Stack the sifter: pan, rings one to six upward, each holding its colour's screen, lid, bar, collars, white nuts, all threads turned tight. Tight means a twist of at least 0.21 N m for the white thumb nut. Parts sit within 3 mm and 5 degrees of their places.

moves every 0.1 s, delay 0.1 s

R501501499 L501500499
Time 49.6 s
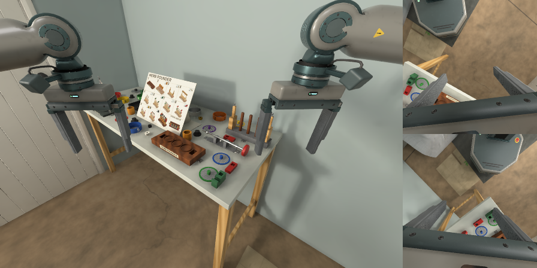C532 R554565334500600500400500496128e632512300 L433569340500600500400500496128e365517293 E497532

R501499499 L501498499
R501494499e496493504 L501494499e499496501
R501487499e496486504 L501487499e499489501
R501480499e496478504 L501480499e499481501
R501475498e496474504 L501474498e500477501
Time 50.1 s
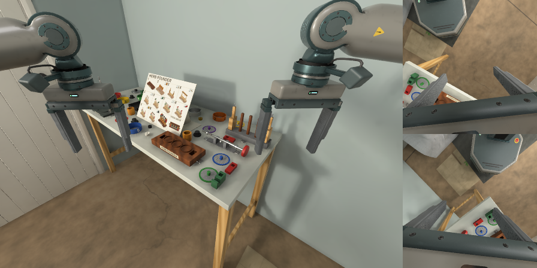C532 R554565334500600500400500496128e632511300 L433569340500600500400500496128e365516293 E497532

R501469499e495471503 L501468499e500474501
R501470499e495472503 L501469499e500475501
R502473499e495474504 L502472499e500476501
R502476499e496475504 L502475499e500477501
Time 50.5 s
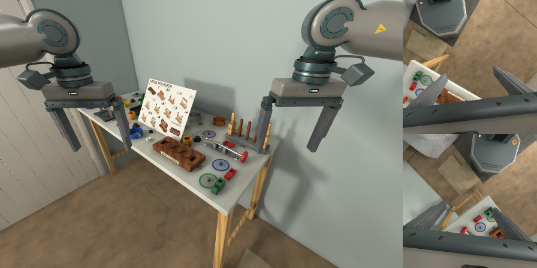C532 R554564334500600500400500496128e632510300 L433567340500600500400500496128e365515293 E497532

R501477499e496475504 L502477499e499478501
R501477499e496475504 L501477499e499478501
R501476498e496475504 L501477498e499478501
R501476499e496475504 L501476499e499478501
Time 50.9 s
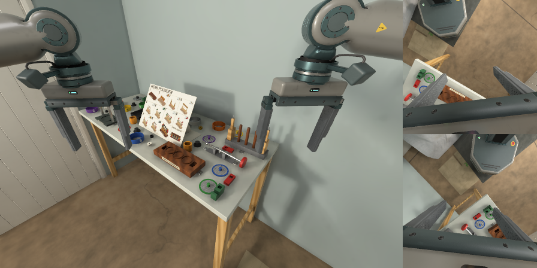C532 R554564334500600500400500496128e632510300 L433568340500600500400500496128e365515293 E497532

R501477499e496475504 L502476499e499478501
R501476499e495475504 L502475499e499478501
R501478499e496476504 L501477499e499479501
R501477499e496476504 L501477498e499480501
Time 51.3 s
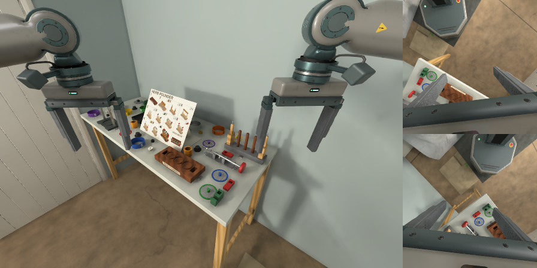C532 R554564334500600500400500496128e632510300 L433567340500600500400500496128e365515292 E497532

R502478499e496476505 L501478498e499480501
R502480499e496476505 L502479499e499480501
R502485498e497479505 L501484499e498482502
R501491498 L501490499
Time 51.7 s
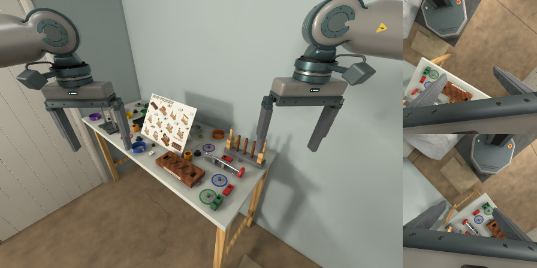C532 R554564334500600500400500496128e632511300 L433568340500600500400500496128e365516293 E497532

L501496499
R501500499
hold
hold
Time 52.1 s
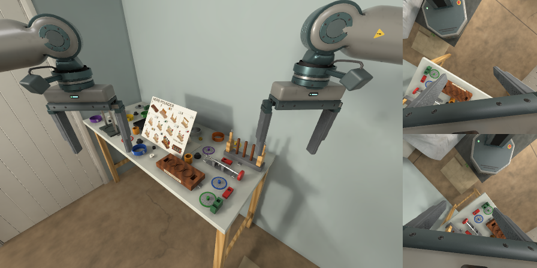C532 R554565334500600500400500496128e633512300 L433569340500600500400500496128e365517293 E497532

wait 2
L501500500
L501502503502499500500
L500504509505499499500
L498506516509498498500e493504494
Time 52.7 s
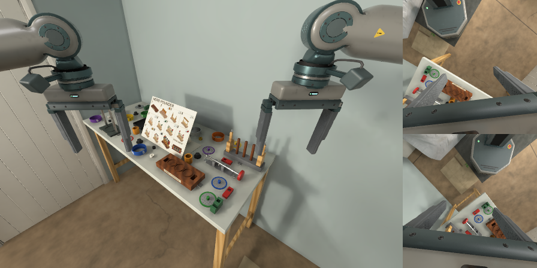C532 R554565334500600500400500496128e633512300 L433570341500600501400500495128e365517293 E497532

L496507523512497497500e490505491
L495507530515496496500e488507489
L493507537519497495500e486510487
L491505543522497494500e483511484
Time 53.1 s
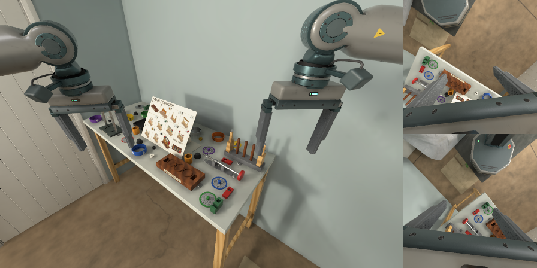C532 R554565334500600500400500496128e633512300 L431572350504599516400505492128e361519289 E497532

L489501547525498494500e482512482
L488497548528499494500e481514480
L488492548530501495500e480515478
L488487546531504495500e479517476
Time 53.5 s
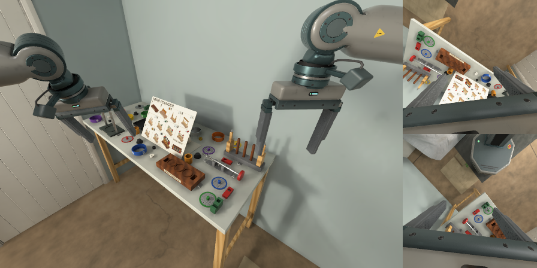C532 R554565334500600500400500496128e633512300 L427572367510589545401515493128e355523282 E497532

L490481541532506495500e479518474
L493477534533509496500e479520473
L497474525533511497500e480520472
L501474515532514498500e480521470
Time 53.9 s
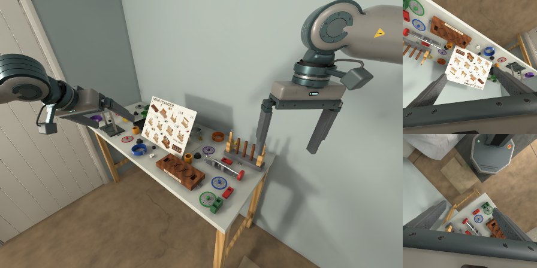C532 R554565334500600500400500496128e633512300 L423566382520565573402521508128e348528273 E497532

L502480504530515500500e481523469
L503490492527517502500e481525467
L505499482524518503500e483526467
L509505474521519503500e484525466
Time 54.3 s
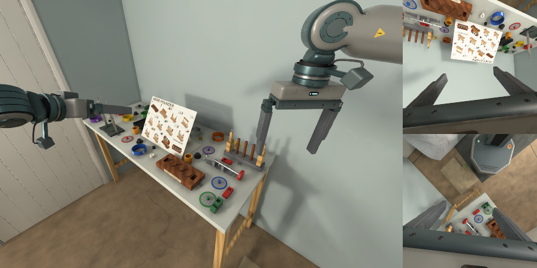C532 R554565334500600500400500496128e633512300 L423560383535536586406513532128e341536261 E497532

L513509467519519503500e487524468
L517512462516519504500
L519514459514519504500
L520516458512518504500
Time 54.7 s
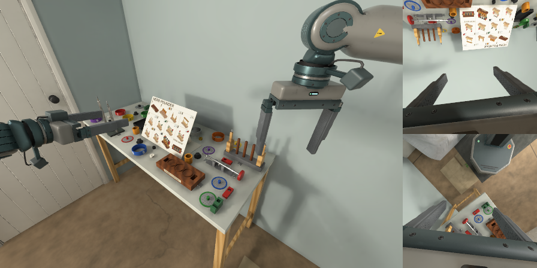C532 R554565334500600500400500496128e633512300 L427563372554519582416499555128e337545250 E497532

L519516460510516503500
L517515463508514503500
L515513468506512503500
L513510474505510502500
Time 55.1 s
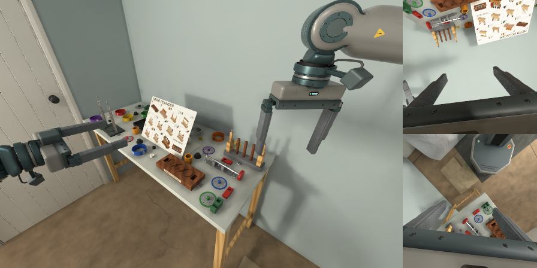C532 R554565334500600500400500496128e633512300 L433568358568512573428489569128e335551242 E497532

L510508481503507501500
L506506489501505501500
Le499500501
L502500498
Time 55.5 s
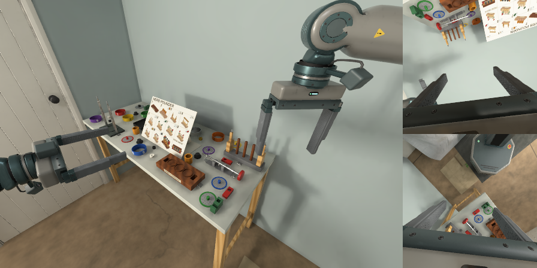C532 R554565334500600500400500496128e633512300 L436571352574511567435485574128e335552241 E497532

L501500498500500500500
L501499498
hold
hold
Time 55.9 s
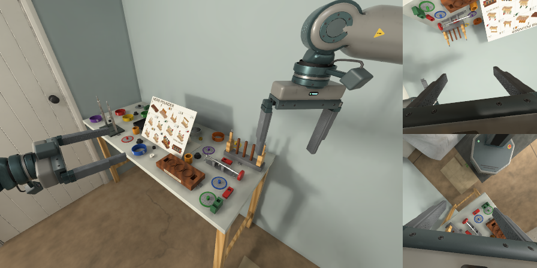C532 R554565334500600500400500496128e633512300 L436571352574511567435485574128e335553240 E497532

L504497498502501501500
L509493495504504503500
L517489490508509505500
L524484485511514507500
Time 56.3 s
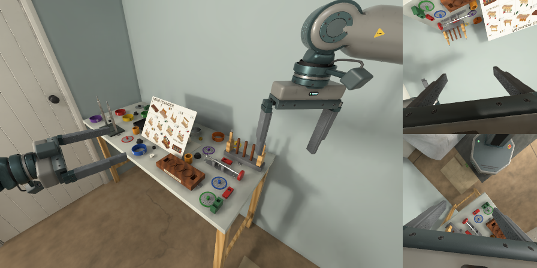C532 R554565334500600500400500496128e633512300 L438570351575510565437482576128e335552242 E497532

L531482479514518510500
L536482472517523513500
L540486464519527516500e505482522
L539493458521530519500e508482526
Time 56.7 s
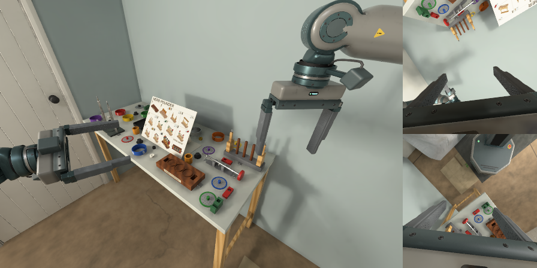C532 R554565334500600500400500496128e633512300 L449564344587511548460460583128e336545248 E497532

L535503453521533522500e508480526
L528513452521535526500e510477529
L518522453520536529500e512475530
L505531457520536532500e514475531
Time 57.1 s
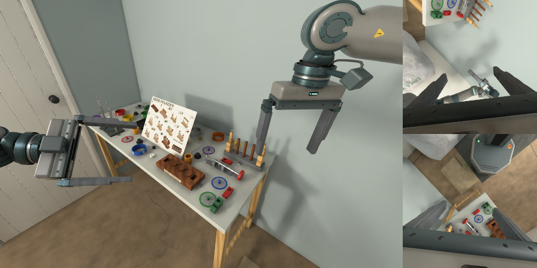C532 R554565334500600500400500496128e633512300 L460565328595529515508435575128e340538257 E497532

L491536465519534535500e515475529
L479537475518532537500e517475530
L468535487516529538500e518475529
L460530498515525538500e519476528
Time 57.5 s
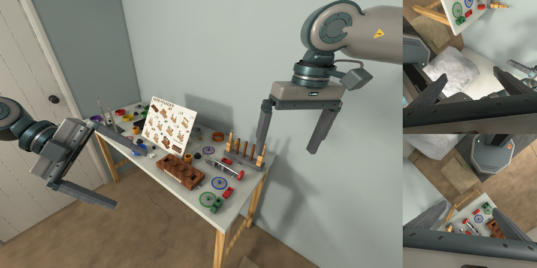C532 R554566334500600500400500496128e633512300 L456577317575566489563436544128e345528267 E497532

L455522508514522538500e519476526
L453513514514518536500e518480523
L455505519512514533500e517482520
L459499520511511529500e515485517
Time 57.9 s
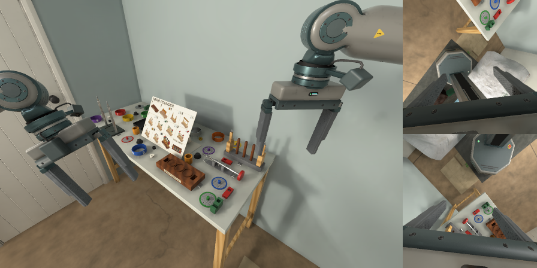C532 R554566334500600500400500496128e633512300 L440585320535593489593467515128e351521275 E497532

L465494520509508525500e514487515
L472492517508506520500e511490512
L480493512506504515500e508493509
L489495507504502509500e505496506
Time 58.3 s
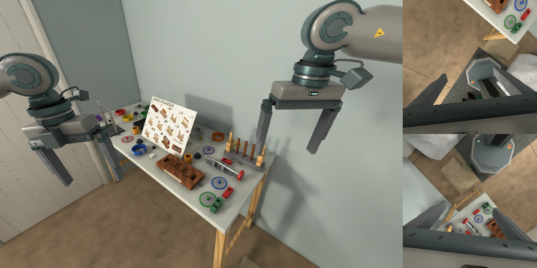C532 R554565334500600500400500496128e633512300 L427583327506600497600494503128e356516279 E497532

L495498503502501505500
L499499500501500502500
hold
hold
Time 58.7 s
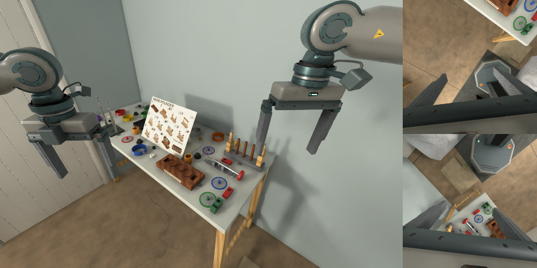C532 R554566334500600500400500496128e633512300 L425582329500600500600500501128e356515279 E497532

hold
hold
hold
L503501498
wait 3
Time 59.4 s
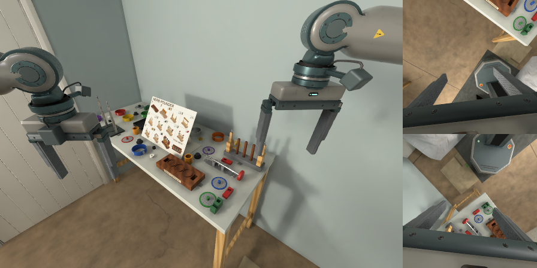C532 R554566334500600500400500496128e633512300 L425582328500600500600500502128e357515280 E497532

hold
B501502499
B504505497
B508510494
B512514491
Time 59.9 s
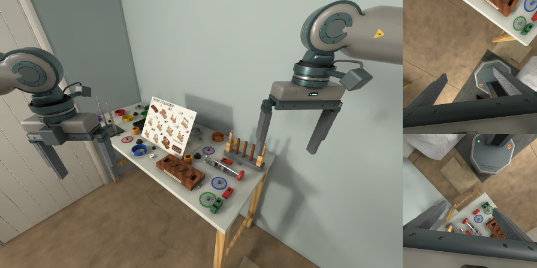C532 R554566334500600500400500496128e631512301 L425582329500600500600500502128e355515281 E497532

B515518488
B518522486
B522528483
B526531481
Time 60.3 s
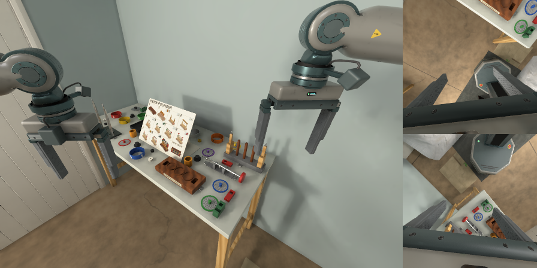C532 R554566334500600500400500496128e630512301 L425582329500600500600500502128e354515282 E497532

B528534479
B530537476
B533541473
B536543472
